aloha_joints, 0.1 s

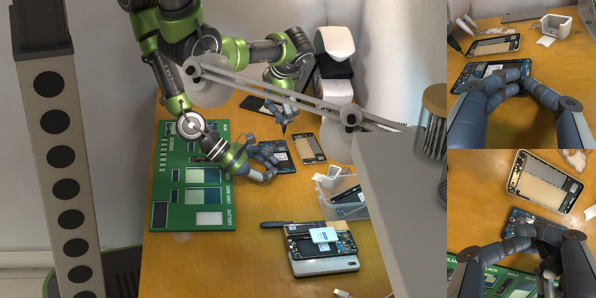R joints -26 9 67 31 -76 87, 445 -13 68, 5 -16 -99, 36 -92 17, 0, tips 0 3 125, 12 0 129, -12 4 128. L joints -70 13 29 -113 -27 -132, 380 -127 21, 88 9 -47, -6 -95 -30, 4, tips 0 11 145, 12 -10 147, -12 -10 146. Torso joints 792. Base. Camera -116 -1398 1054, 23 78 -58, 96 -28 0
[-1.230, 0.219, 0.512, -1.966, -0.472, -2.312, 0.03, 0.000, 0.011, 0.145, 0.012, -0.010, 0.147, -0.012, -0.010, 0.146, -0.446, 0.154, 1.174, 0.540, -1.334, 1.513, 0.00, 0.000, 0.003, 0.125, 0.012, 0.000, 0.129, -0.012, 0.004, 0.128, 0.792, 0.000, 0.000, 0.000]

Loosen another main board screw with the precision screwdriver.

[-1.229, 0.218, 0.512, -1.965, -0.470, -2.312, 0.04, 0.000, 0.012, 0.146, 0.012, -0.010, 0.147, -0.012, -0.009, 0.146, -0.455, 0.087, 1.259, 0.497, -1.060, 2.026, 0.00, 0.000, 0.018, 0.112, 0.012, -0.015, 0.119, -0.012, -0.007, 0.121, 0.792, 0.000, 0.000, 0.000]
